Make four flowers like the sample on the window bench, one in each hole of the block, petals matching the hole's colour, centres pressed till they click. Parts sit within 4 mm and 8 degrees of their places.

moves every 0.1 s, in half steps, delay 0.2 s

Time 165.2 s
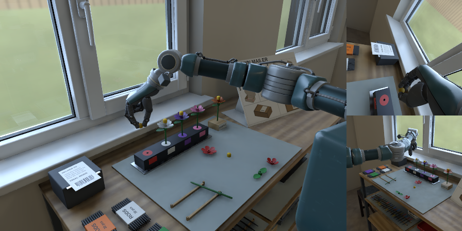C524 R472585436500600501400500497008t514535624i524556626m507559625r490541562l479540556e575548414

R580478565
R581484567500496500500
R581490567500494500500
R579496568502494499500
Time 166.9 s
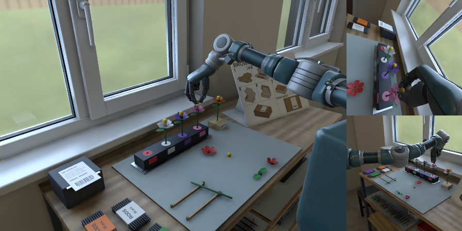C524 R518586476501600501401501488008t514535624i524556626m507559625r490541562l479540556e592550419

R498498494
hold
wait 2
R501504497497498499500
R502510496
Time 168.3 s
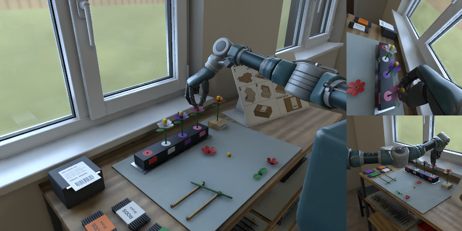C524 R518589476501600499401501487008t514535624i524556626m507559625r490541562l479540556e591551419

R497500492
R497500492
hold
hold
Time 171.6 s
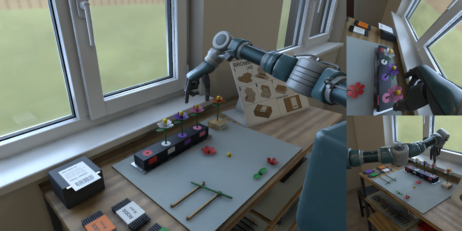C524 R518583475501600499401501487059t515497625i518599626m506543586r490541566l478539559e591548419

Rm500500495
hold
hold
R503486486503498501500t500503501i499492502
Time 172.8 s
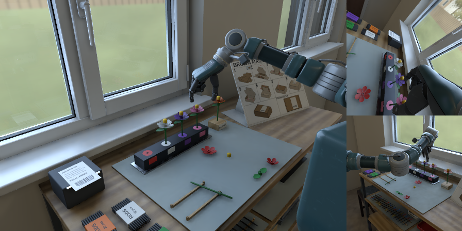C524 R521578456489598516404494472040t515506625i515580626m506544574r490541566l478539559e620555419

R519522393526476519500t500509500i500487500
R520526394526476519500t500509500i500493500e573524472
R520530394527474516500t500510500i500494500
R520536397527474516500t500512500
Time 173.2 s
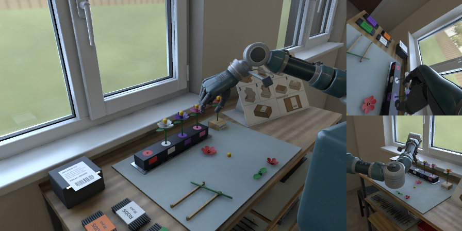C524 R525582434473591531411489455021t515518625i515565626m506543574r490541566l478539559e637561414

R519540400525476517500t501504499i501494499
R518544403525476517500t502516495i503483494m500500498r500500498l501500499
R518550405525476517500t500504500i500500499m500500501r500499500l501500500
R515558409526476519500t501508498i501495498m500500499r500500499l500500499
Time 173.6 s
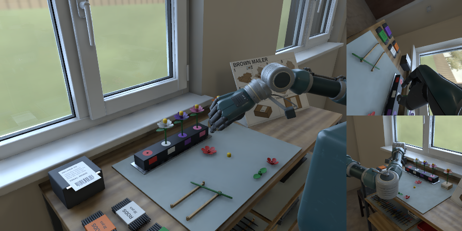C524 R529589414456580541422489438008t515528624i516560625m506544574r490541566l478539559e649566407

R516564414528476518500t501513496i502490496m500500497r500500497l500500498
R515568424527478516500t499497501i499506502m500500501r500500501l500500501
R512570438523478514500m500500502r500500501
R507568452519482514500m500500502
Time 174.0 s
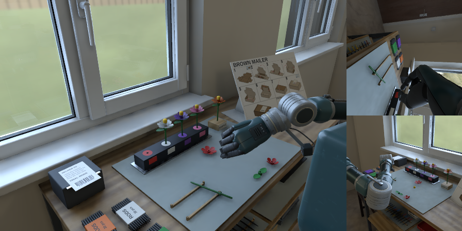C524 R532600396439564547435494424000t516539622i518550622m506544572r490540564l479539558e657573400

R506562468514486510500t500497501
R504552481512490507500
R500538488508494505500
R500524493504496502500
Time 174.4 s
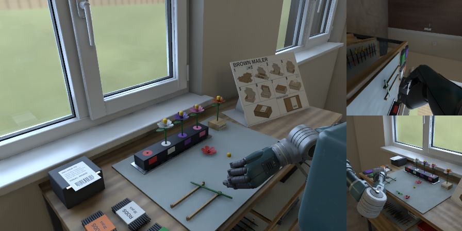C524 R533613387428552546445498417005t515532624i516561625m506544574r490540566l479539560e660577395

R500512496
hold
R498500497
hold
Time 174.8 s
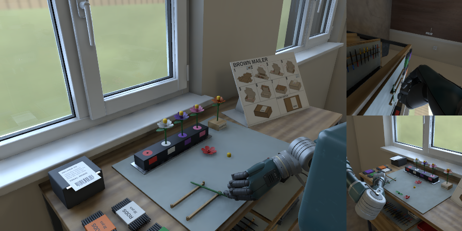C524 R533618386426550546447500415005t515532624i516561625m506544574r490540566l479539560e660578395

R498506497
R499518498
R499528498
R499530498
R498522497
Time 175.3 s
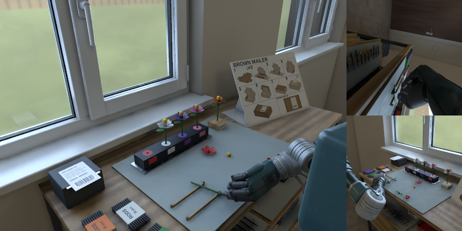C524 R533620386426550546447500415005t515532624i516561625m506544574r490540566l479539560e660579394

hold
hold
Rt500503500i500498500
Rt500506500i500496500
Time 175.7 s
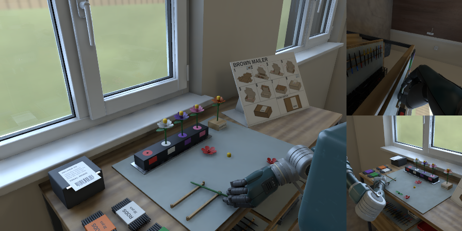C524 R533624386426550546447500415005t515532624i516561625m506544574r490540566l479539560e659580394

Ri500495500
Rt500505500i501495500
Rt500505500i501495500
Rt500503500
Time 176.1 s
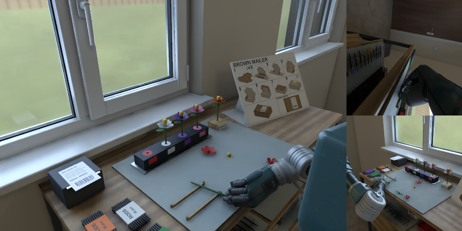C524 R533624386426550546447500415000t515537625i516556626m506544574r490540566l479539560e659580394

Rt500504498i500496498l500500499
Rt501507497i501493497m500500497r500500497l500500497
Rl501500497
Rt501509498i501492498m500500497r500500497
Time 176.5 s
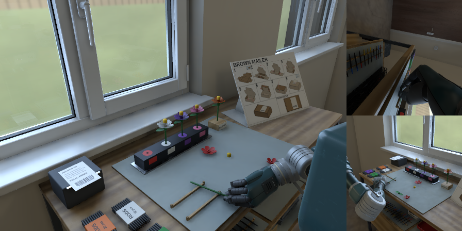C524 R533624386426550546447500415000t515539624i516555625m506544573r490540565l479539559e659580394

Rt501508498m500500497r500500497l501501498
Rm500500497l500500498
Rm500500497r500500497l500500498
Rm500500497r500500497l500500498
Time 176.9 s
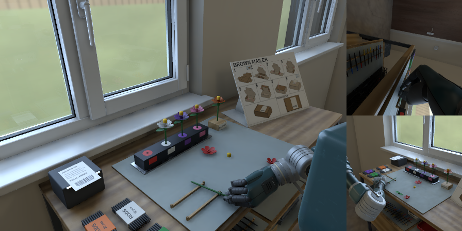C524 R533624386426550546447500415000t515539625i516555626m506544569r490540561l479539555e659580394

hold
Rm500500497r500501498l500501498
R499500498
hold
Rm500501499r499502499l500501499
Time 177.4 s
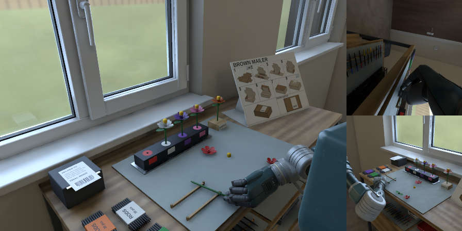C524 R533624386426550546447500415000t515539625i516555626m506544565r491541558l479540553e659580394

hold
hold
R498486497
R496468498497502499500
R494442502488508496500
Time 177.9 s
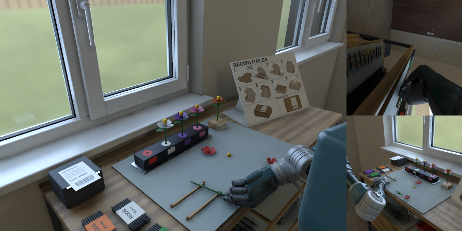C524 R533623386426550546447500415000t515539625i516555626m506545564r490543557l478541552e659580394

R489422505480514491500
R481416507475518490500
R476422511471520488500
R470428517469520489500
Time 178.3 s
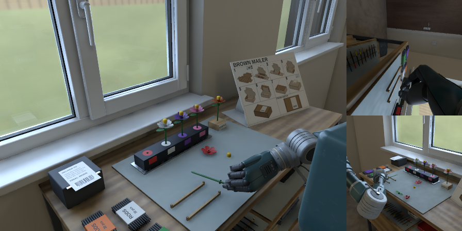C524 R531609388433559545440492420000t515539625i516555626m506545564r490543557l478541552e657578397

R467432519469520489500
R465434523469520489500e447484539
R461436525469520489500e442478540
R458440527471520488500
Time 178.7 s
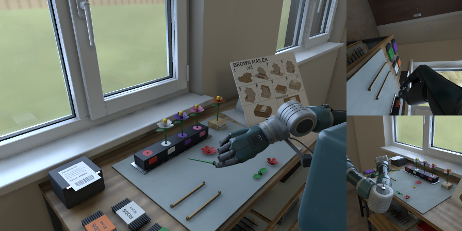C524 R525596392444574538428481433000t515539625i516555626m506545564r490543557l478541552e647576405

R456442528471520488500
R453444530470520491500
R452446533470520491500
R451450534469520489500
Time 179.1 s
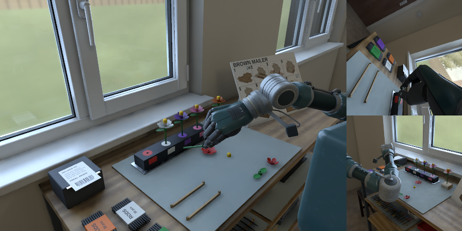C524 R517584398456585528418474449000t515539625i516555626m506545564r490543557l478541552e634572413

R451452534469520489500
R447454536469520489500
R446458537472520490500
R444462538472520490500
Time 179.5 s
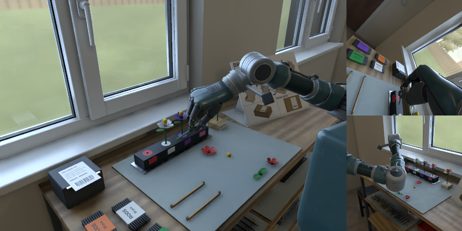C524 R507574406466593513410472467000t515539625i516555626m506545564r490543557l478541552e619567417

R444466538471520488500
R442470540469518489500
R440474541469518489500
R440480543470520491500
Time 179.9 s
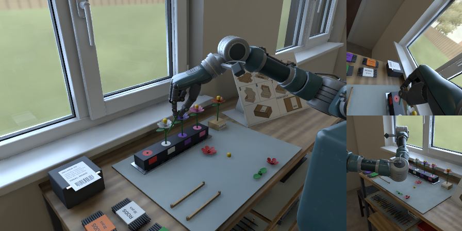C524 R495568414475597496404475486000t515539625i516555626m506545564r490543557l478541552e605561419

R438488544472520490500
R440500543471520488500
R439512542471520488500
R446528537470520491500
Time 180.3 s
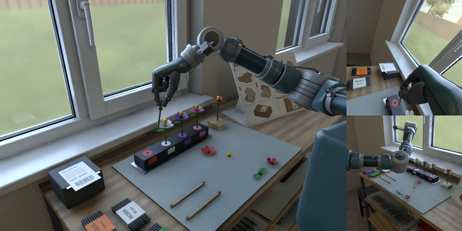C524 R483565423481596478402482505000t515539625i516555626m506545564r490543557l478541552e589557418

R454540532472520490500
R469546525475516490500
R479544516481514493500e470504491
R487544509487510494500
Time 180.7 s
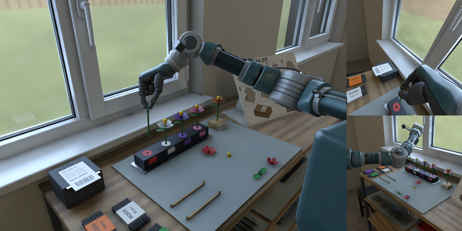C524 R474572430484590460402492520000t515539625i516555626m506545564r490543557l478541552e577557415

R492538503490508495500
R494534502491508497500
R497526502493506497500
R499514498
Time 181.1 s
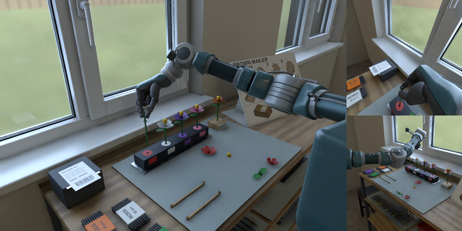C524 R472581431485587453404498527000t515539625i516555626m506545564r490543557l478541552e575559413

R500504496
R500500496500500500500
hold
hold
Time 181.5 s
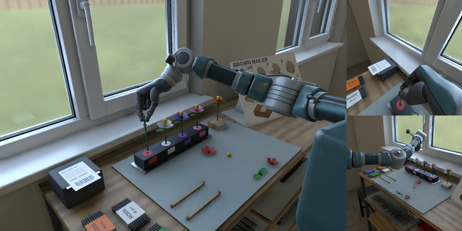C524 R472583432485586452404499528000t515539625i516555626m506545564r490543557l478541552e575560413

R501502497502500503500
R502508499502500506500
R503514501
R500514500
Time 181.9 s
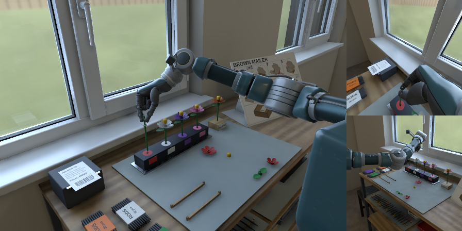C524 R472583432483586452404497528000t515539625i516555626m506545564r490543557l478541552e576561413

R498514497
R500514496
hold
hold
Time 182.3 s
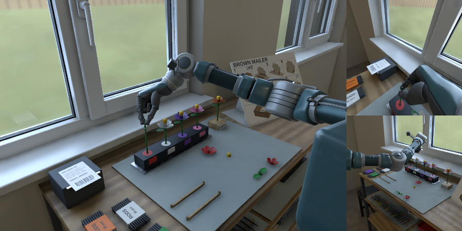C524 R472587432483586452404496528000t515539625i516555626m506545564r490543557l478541552e576563413

hold
R500516496
R498532497
R499540498
R499532498t501505499i501493498
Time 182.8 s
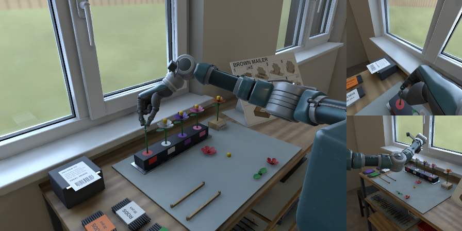C524 R472589432483586452404496528000t515539625i516555626m506545564r490543557l478541552e576565413

R501518497t500502499i500498499
R500506496t500499500i500501500
Ri500502500
Rt500498500i500502500
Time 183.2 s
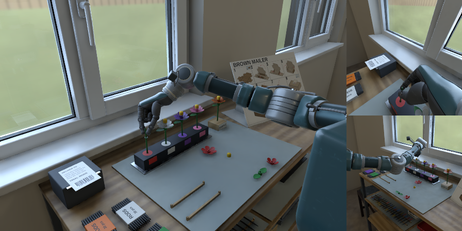C524 R472595432483586452404496528000t515538625i516555626m506545564r490543557l478541552e576568412

Rt500498500i499503500
Rt500495500i499505500m500500502r500499501l500499501
Rt500495500i499506500m500499505r500498503l501498503
Rm500500504r500498504l501498505
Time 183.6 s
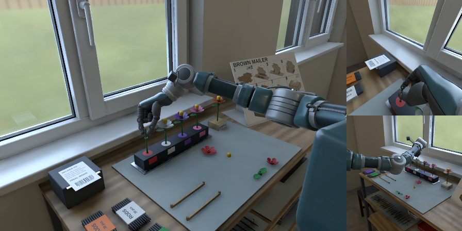C524 R472595432483586452404496528000t515536625i516558626m506545564r490543557l478541552e576568412

Ri500502500m500499506r500499507
Rm500499505l500500503
Rr500500504l500500503
Rm500500502l500500502
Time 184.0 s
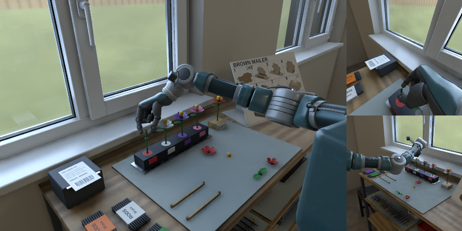C524 R472595432483586452404496528006t515532625i515563626m507544571r490540563l479539557e576568412

hold
Rm500500501l500500501
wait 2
R502488503
R508472512t500498500i500501500l501500500
R521450518503502501500
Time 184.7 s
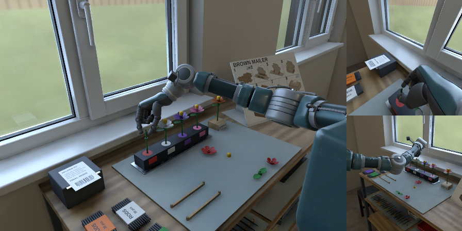C524 R472595432483586452404496528006t515532625i515563626m507543574r490540566l478539559e576567412

R536440519503504498500
R566452507507508496500e569482527
R592478488512512492500e608496531
R607502474515516490500
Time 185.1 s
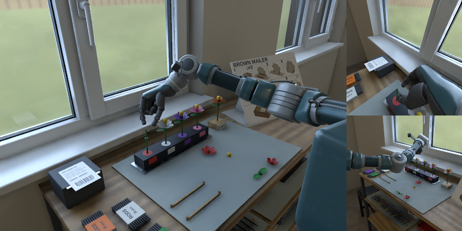C524 R477585436482587454405497530008t515530625i516563626m507543574r490540566l479539559e583563416

R605512468514516489500
R601520468512516490500
R599524470512516490500
R599528470514516489500
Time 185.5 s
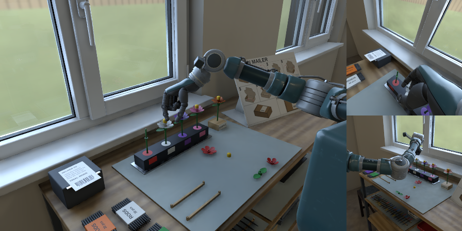C524 R499585432484592465408499540009t515530625i516563626m507543574r490540566l479539559e609565419

R598530468514514489500
R597532469514514489500
R595536467514516489500
R594538468514516489500
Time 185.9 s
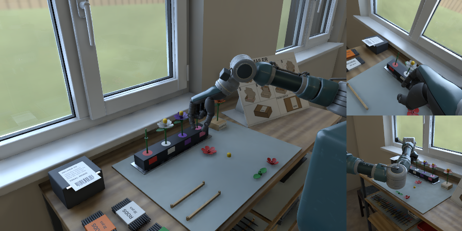C524 R520591426487596476414501550009t515530625i516563626m507543574r490540566l479539559e630565415

R594540468512516490500e591492463
R593542471512516490500
R592546469514516489500
R586550471514514489500
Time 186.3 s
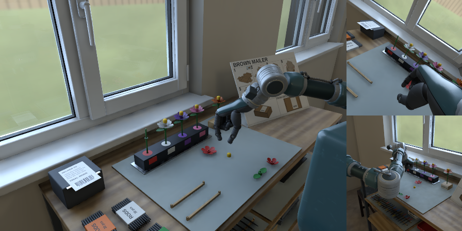C524 R540599421491599486420501560009t515530625i516563626m507543574r490540566l479539559e648564408

R580554473512514490500
R564552478511512491500
R546548482507510493500
R526538488504506495500
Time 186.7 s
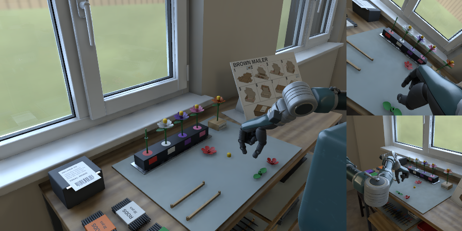C524 R558610415497600496427501569009t515530625i516563626m507543574r490540566l479539559e662564398

R515526493503502498500
R505514497
hold
hold
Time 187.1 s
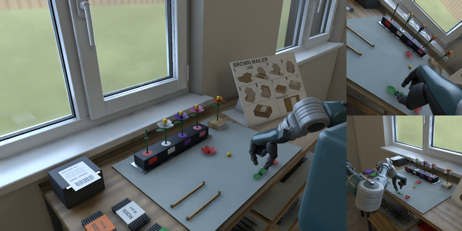C524 R564617414500600500430500571009t515530625i516563626m507543574r490540566l479539559e665565396

hold
R499512498
R499524498
R498528497
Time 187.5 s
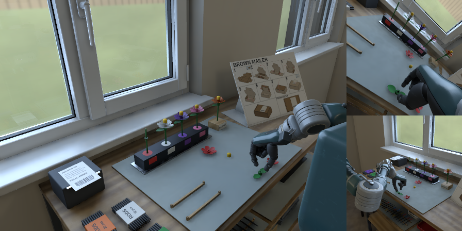C524 R564618414500600500430500571009t515530625i516563626m507543574r490540566l479539559e665565396

R498522497
R498514497
hold
hold
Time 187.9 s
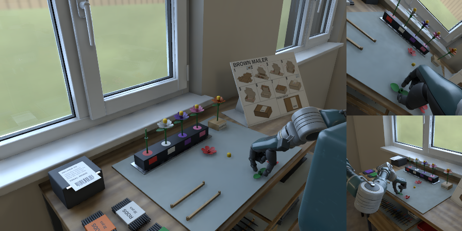C524 R564623414500600500430500571009t515530625i516563626m507543574r490540566l479539559e664567395

Rt500504500i500496500
Rt500507500i500494500
Ri500493500
Rt500506500i501492500
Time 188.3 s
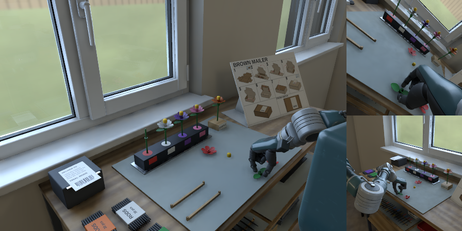C524 R564623414500600500430500571004t515533625i515561626m507543574r490540566l479539559e664567395

Rt501503499i501495498
R501500497t501506498i502492497m500500498r500500498l500500498
Ri501495497m500500497r500500497
Rm500500497l500500497
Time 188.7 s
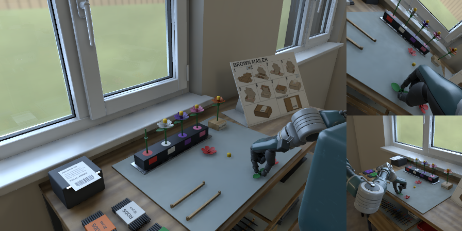C524 R564623414500600500430500571001t515534625i516558626m507543574r490540565l479539559e664567395

Rt500505498m500500497r500500497
Rm500500497r500501498l500501498
hold
R499496498
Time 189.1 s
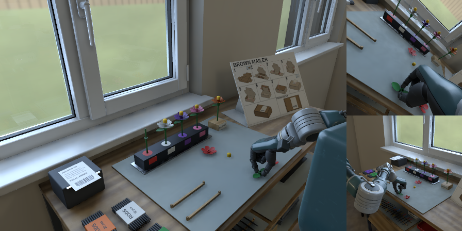C524 R564623414500600500430500571001t515535624i516558626m507543570r490540562l478539556e664567395

R496484498
R490468499
R469446503
R445430507e450494544
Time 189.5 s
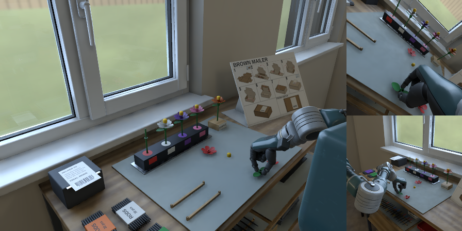C524 R563620414500600500430500571001t515535624i516558626m507543569r490541561l478540555e664566396

R424426511
R412432514
R404440514500502500500
R400444514
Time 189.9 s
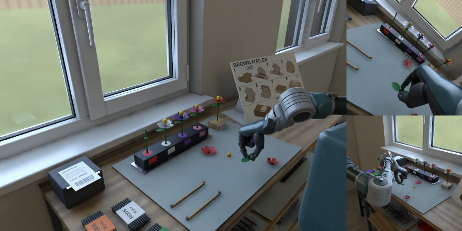C524 R549606416500600500429500571001t515535624i516558626m507543569r490541561l478540555e649566407

R397450514
R395454515
R395458515
R395458518e393476519
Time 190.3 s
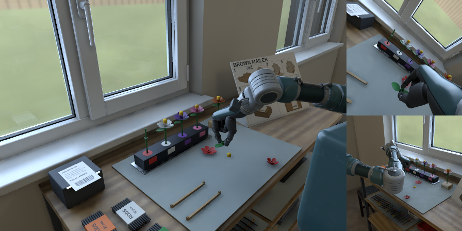C524 R528596420500600500430501571001t515535624i516558626m507543569r490541561l478540555e625566417

R394462516
R394466516
R391470515
R392472517
